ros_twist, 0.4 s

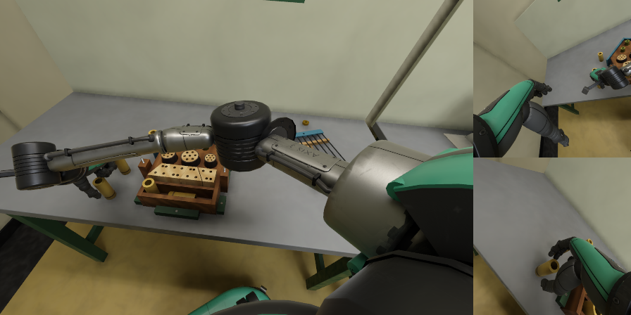R 531 135 65, 0 2 -100, 97 -24 0, 51, tips 15 14 124, 24 80 125, 7 80 125, -10 41 66, -21 40 59. L 410 331 396, 0 0 -100, -99 16 0, 96, tips 15 12 123, 21 -106 124, 4 -106 125, -13 -107 122, -28 -104 102. Base. Head -28 43. Camera 114 -39 505, 58 -34 -74, -46 -88 4

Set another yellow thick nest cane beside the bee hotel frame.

right_twist: {linear: {x: 0.000, y: -0.002, z: 0.109}, angular: {x: 0.00, y: 0.00, z: 0.00}}
right_gripper: {position: 0.051}
right_thumb: {thumb_x: 0.000, thumb_y: 0.000, thumb_z: 0.000}
right_index: {index_x: 0.000, index_y: 0.000, index_z: 0.000}
right_middle: {middle_x: 0.000, middle_y: 0.000, middle_z: 0.000}
right_ring: {ring_x: 0.000, ring_y: 0.000, ring_z: 0.000}
right_little: {little_x: 0.000, little_y: 0.000, little_z: 0.000}
left_twist: {linear: {x: 0.000, y: 0.000, z: 0.000}, angular: {x: 0.00, y: 0.00, z: 0.00}}
left_gripper: {position: 0.096}
left_thumb: {thumb_x: 0.000, thumb_y: 0.000, thumb_z: 0.000}
left_index: {index_x: 0.000, index_y: 0.000, index_z: 0.000}
left_middle: {middle_x: 0.000, middle_y: 0.000, middle_z: 0.000}
left_ring: {ring_x: 0.000, ring_y: 0.000, ring_z: 0.000}
left_little: {little_x: 0.000, little_y: 0.000, little_z: 0.000}
cmd_vel: {linear: {x: 0.000, y: 0.000}, angular: {z: 0.000}}
head: {pan: 0.00, tilt: 0.00}
